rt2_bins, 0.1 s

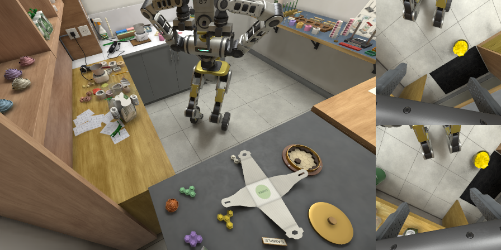R 274 -52 299, 0 0 -100, 0 100 0, 110. L 304 156 292, 0 0 -100, 0 100 0, 110. Base. Camera 1205 368 721, -59 -30 -75, -37 93 -9

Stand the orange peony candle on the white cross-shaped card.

0 128 128 128 128 128 128 0 128 128 128 128 128 128 0 128 128 120
